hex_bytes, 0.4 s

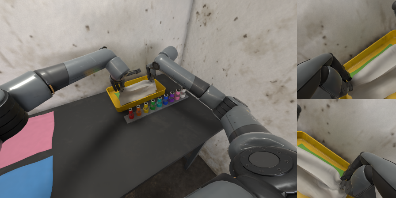R 11 408 640, -9 100 3, -51 -7 86, 0, tips 18 33 123, 23 47 124, 6 47 124, -13 48 121. L -162 411 538, -1 100 10, 52 9 -85, 0, tips 16 -32 123, 24 -48 124, 6 -47 124, -13 -47 121. Base. Camera 1311, 0 68 74, 100 0 0

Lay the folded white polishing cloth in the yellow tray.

7EA94796D7BE7FA812FFF8008008008008008008008008008008008007EF6BB96E8288057FFFFF800800800800800800800800800800800800800800800
